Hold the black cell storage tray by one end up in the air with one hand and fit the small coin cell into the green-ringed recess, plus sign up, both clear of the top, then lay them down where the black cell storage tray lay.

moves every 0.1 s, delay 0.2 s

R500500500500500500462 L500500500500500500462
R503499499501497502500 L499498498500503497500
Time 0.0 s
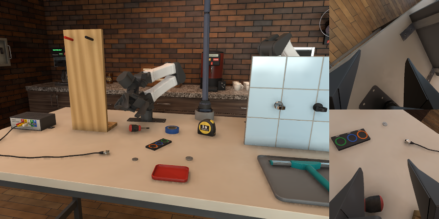C513 R471560474501552415419451468075 L667560489494568427422451461075

R507498496503493506500 L498495494500509492500
R512495493506487512500 L497491488501516486500
R517493490508482517500 L495487483500522480500
R520493489508479519500 L493485480499526477500
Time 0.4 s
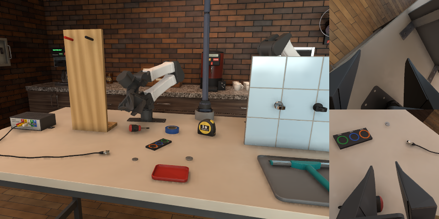C513 R473560473504555416423448463037 L667559488493568427417456467075

R521496488508478520500 L491484480499528476500
R520498488508478521500 L488483479498529475500
R518498487508477521500 L486483479496529475500
R515498485507477522500 L483484479495529476500
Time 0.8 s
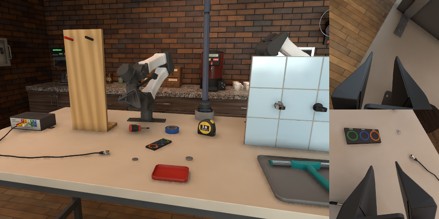C513 R479557468510564423450436441037 L664555481488571431402482498037

R511498482506478522500 L480486480496529478500
R509500480506478522500 L475488481496531479500
R506499477505478523500 L471489482495532480500
R502500474505478523500 L467491484494532482500
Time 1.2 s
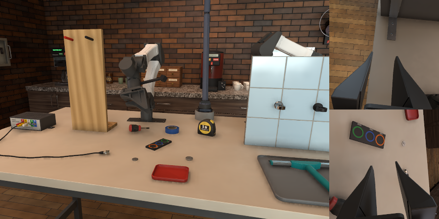C513 R485556460511573433493433426037 L656550473483573434409514540037

R500502472505479523500 L464492486494532483500
R497504470505479523500 L461493489493533484500
R495506468504479523500 L460494492493534485500
R493509465505478523500 L459496496493534486500
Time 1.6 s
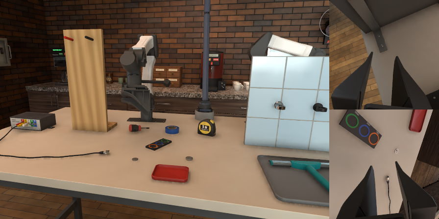C513 R485556451506578438528439426037 L645548469474574438434533568037

R491512464505478522500 L458497499493534486500
R491515463506478522500 L458499504493534487500
R491518464506478522500 L459501508493534488500
R492520463507478522500 L459503513494534488500
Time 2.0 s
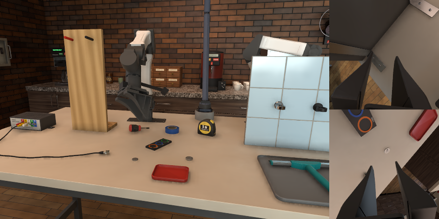C513 R482560438499582443563456436037 L630547467462575447476548585037

R492523464507478521500 L460504516493534489500
R493524466507479520500 L464504518493532490500
R494525471507480518500 L470504517493529492500
R495524478506485514500 L476504515494524493500
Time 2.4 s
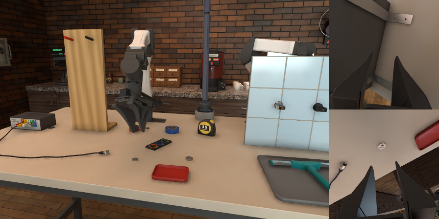C513 R479568422490585448590485458037 L613548473451578461526556579037

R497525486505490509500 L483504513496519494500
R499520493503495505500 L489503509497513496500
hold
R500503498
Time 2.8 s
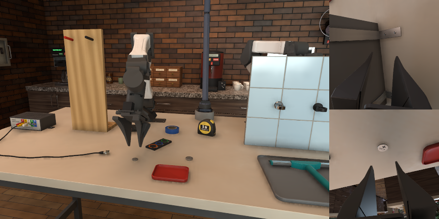C513 R477576416486586452596499471037 L607549477448579469548558566037

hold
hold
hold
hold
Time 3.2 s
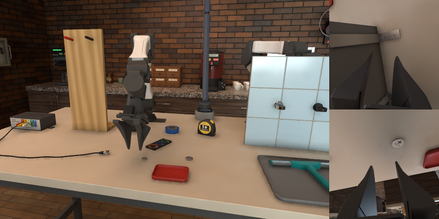C513 R477577416486587452596500472037 L606549478447579470550558564037

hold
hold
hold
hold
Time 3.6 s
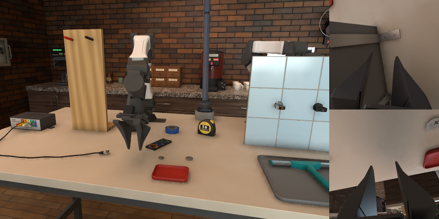C513 R477577416486587452596500472037 L606549478447579470550558564037

R509502500500497501500
R519502501500494501500
R531502503500491500500
R537502505500490500500
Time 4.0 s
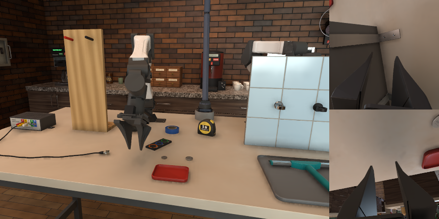C513 R480577416487586451597500475037 L606549478447579470550558564037

R542501506500488500500
R542499506500488500500
R534497505499490500500
R524497504499493500500
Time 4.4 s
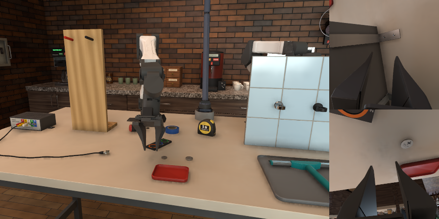C513 R495578418494587451599500488037 L606549478447579470550558564037

R513498502
R506498501
hold
hold
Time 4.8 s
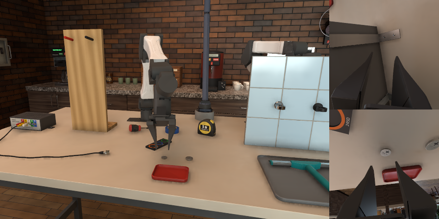C513 R501578419497587450600500494037 L606549478447579470550558564037

R503501499499499500500
R503504498498499501500
R503508497497499502500
R502513498497500502500
R501516499
R500517500499500501500
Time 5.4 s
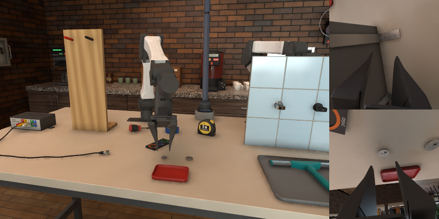C513 R501579418496585448600501494037 L606549478447579470550558564037

R500515500
R500512501
hold
hold
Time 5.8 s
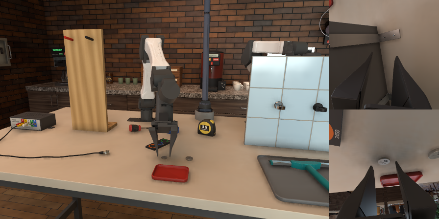C513 R502584417496584446600501494037 L606549478447579470550558564037

R501505501500499501480
hold
R500506501
hold
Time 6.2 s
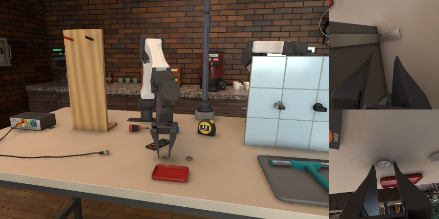C513 R502584417496584445600502495021 L606549478447579470550558564037

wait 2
R500494502 L496502505498507497500
R503483502 L492503510496514495500
R519475499501496500500 L488504515493523493500
R538472494499491500500 L487505518490528492500
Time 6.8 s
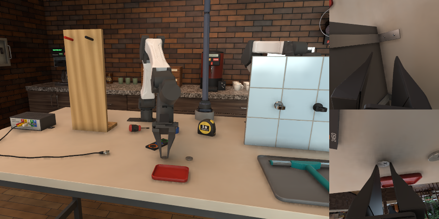C513 R502583417495584446600502495019 L605549479447580472554558561037

R554476493498488500500 L488505519489532491500
R559486496499488500500 L491505518488532490500
R559496501500487500500 L494505515487532490500
R558500505501487500500 L496504512486532490500
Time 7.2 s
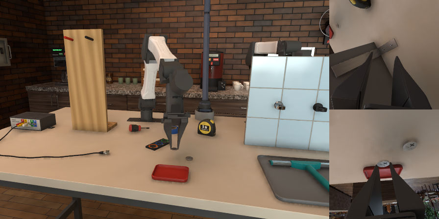C513 R516574416502584445600502506019 L600551486446583483577556530037

R558501509500488500500 L498504510486531490500
R558500511500488500500 L500503507486531491500
R553503512500489500500 L501502505486531491500
R544508511500490500500 L502501502485531491500
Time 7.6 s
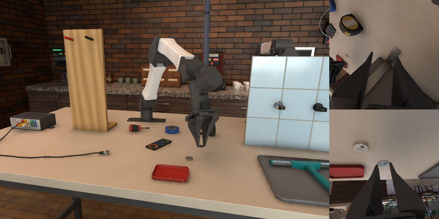C513 R535574417510584446598501520019 L599553491451586490587549491037

R528516508 L502500499484531491500
R514521505 L502500495484531491500
R506520502 L502498493484531491500
R501517501 L501497492485531491500
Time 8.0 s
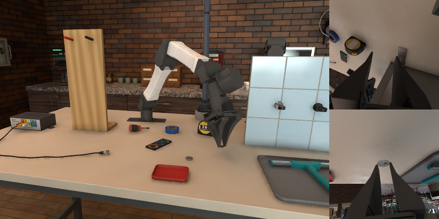C513 R552577421516583447595501531019 L600554493459591494577531444037

R501516501 L500496491486529492500
R500515502 L499496490488525493500
R499514501 L499496491490519494500
R499511501 L499496493492515496500
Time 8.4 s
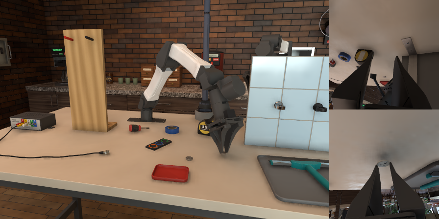C513 R553581421517583447595501532019 L601553491465593492554513417037

L499497495495509497500
hold
hold
hold
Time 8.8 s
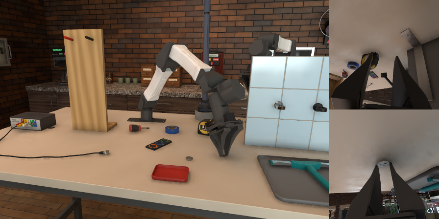C513 R553584421517583447595501532019 L601552489469595489537501407037

R499506502501500501510 L498504500499505495500
R499505502 L497510501499511489500
R499505502 L495515503498517483500
R498502502 L495519504497520479500
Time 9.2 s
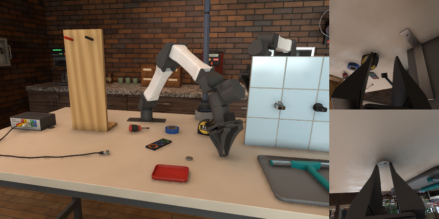C513 R553583421517583447595501532023 L601552489471595490535500406037

R497491502502500502500 L493519503495523477500
R493479503504502502500 L492515501492525478500
R473477502509508500500 L488507495490526482500
R450484501516516499500 L484499489489528485500
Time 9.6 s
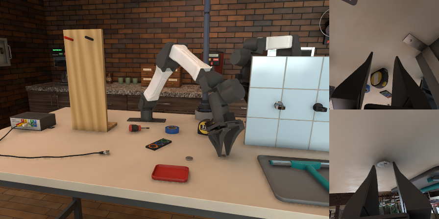C513 R552583421516583447595501532029 L599558490493599490509490401037

R432493503521522499500 L478491483488530487500
R430497505521525498516 L473485480487531489500
R434501511521525497500 L469478477487532490500
R439502516522525496532 L468473475487531490500
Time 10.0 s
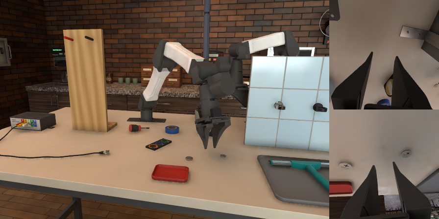C513 R534578423507593465599497511029 L592558485508596473466477409037

R443501520523525496500 L465468474487531490500
R447498521522525495500 L463465474486531489500
R451495523522526495500 L461462474486530488500
R455492523521526495500 L461461474485529486500
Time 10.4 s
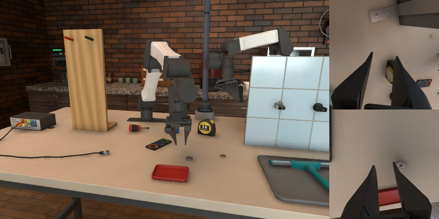C513 R513578427504599486598493482029 L582550477505590457434471431037

R462490521519524495500 L458463472485527484500
R469490519516521495500 L455468469486525482500
R479498514511516496500 L453484463490519482500
R487507509507510497500 L458503456494511484500
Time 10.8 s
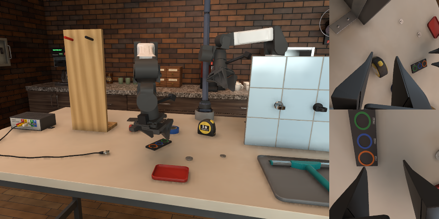C513 R496575436510599511587497450061 L567536467500580440410474466037

R493510505504506498500 L468525452500502488500
L479540452504496493500
L489549453506492496500
L495553455507491498500
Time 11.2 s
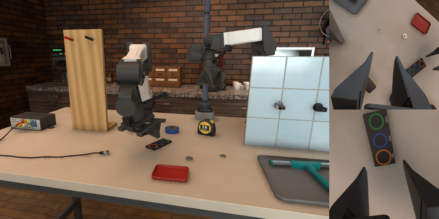C513 R490576440516597519578500437061 L550537451506575434402493483037

L500556457508491499500
L504557459508491500500
L507554465507492500500
L507549471506493501500
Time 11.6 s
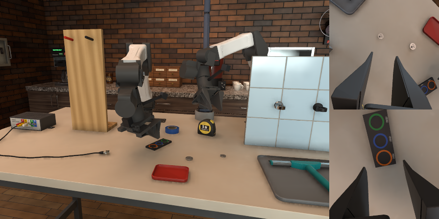C513 R490576440516597519578500437061 L549557434515580443404498471037

L506540478504495501500
L506532484503496500500
L504521492
hold
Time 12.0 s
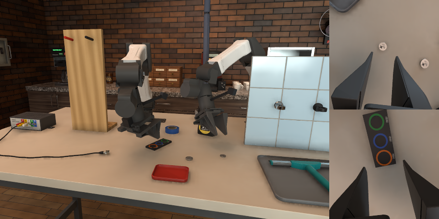C513 R490576440516597519578500437061 L551573424519584449407498462037

hold
hold
R500506501501500500500 L501508498502500499500
R500511501501500501500 L501512496502500498500
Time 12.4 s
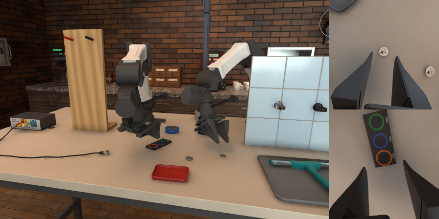C513 R490576440516597519578500437061 L552576423520584450408499461037

R498516501500500502500 L501517494503500497500
R497520501499500503500 L501519493503500497500
R498522502 L500520492
R499521501500499502500 L500520494502500499500
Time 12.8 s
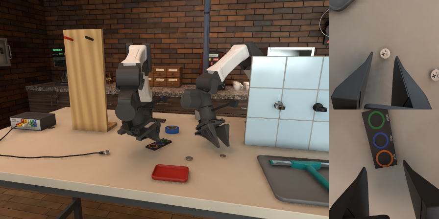C513 R489581440514597519578501438061 L552581421523585453408504461037

R500516500 L499517496
R500512500 L500513498
hold
R501506502
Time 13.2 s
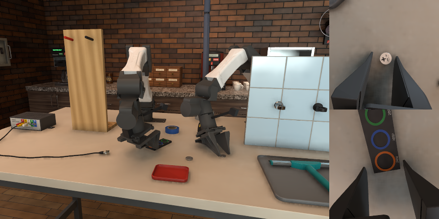C513 R489586440512598518578502438061 L553586420524585454408505461037

hold
R500504502
hold
L499509497
L498510496
hold
L498511496
hold
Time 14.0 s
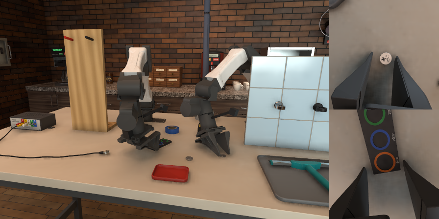C513 R489587440512598518579502438061 L553586420525585454408505461037

hold
R500504502501500501460 L498511496500501500480
R500504502501500501460
R500504502501500501460 L498511496500500501500
R500504502501499501490
R500504502501499501490
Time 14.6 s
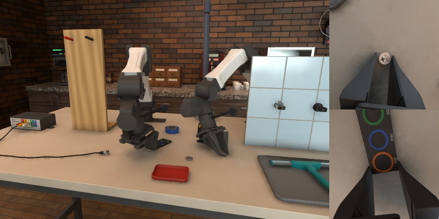C513 R489587440512598518578502438044 L553586420525585453408506462019

R500504502501500501490 L502511499502500500497
hold
hold
R500504502501499501500
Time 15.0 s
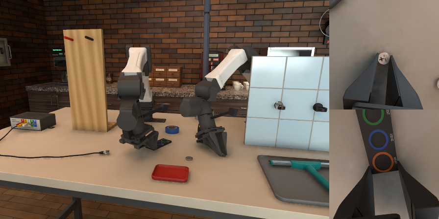C513 R489587440512598518578501438043 L552586419524585452408504461019

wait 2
L502500502
L501488504
L496474510501503498500
R500502502 L487461517499505500500
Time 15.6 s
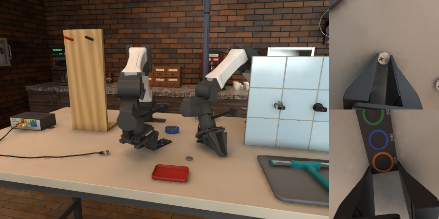C513 R489587440512598518578502438043 L552585419524585452408504462019

R500494502 L477454527496509501500
R501484502501500501500 L472455534494511501500
R508471503501503501500 L472460539493512500500
R516462503499507501500 L475465541493512500500
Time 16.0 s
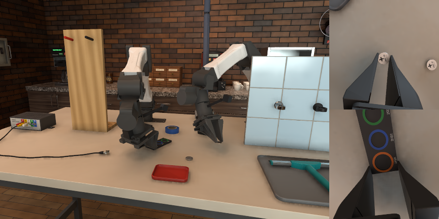C513 R489586440512597519578502438043 L547574426522584450405506469019

R526460506498512500500 L478467542493512500500
R533462509498515500500 L481468543493512500500
R538468514499518500500 L485471541494511500500
R540473518500519499500 L490476538495510500500
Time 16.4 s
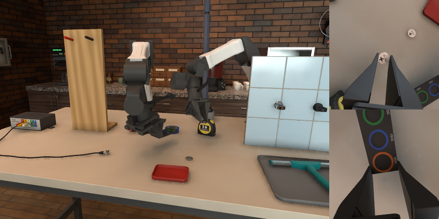C513 R498572442514598516569502428043 L536560444511578439401503486019

R537478520501518499500 L494481531496508500500
R532481518500516499500 L497485524496506500500
R525484515500514499500 L499489514
R519487512500511499500
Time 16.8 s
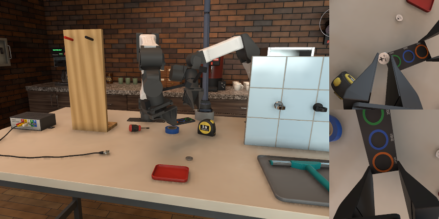C513 R511564448518598513551502414043 L532553456503575434400502498019

R511492507
R506496504 L501497501499500500500
hold
hold
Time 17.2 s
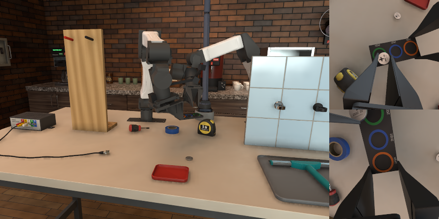C513 R516561451519598511542502409043 L532552457503574433400503499019

L503499497500500500500
L504503495
L504509493501501501500
L504512491
L504511492501500501500
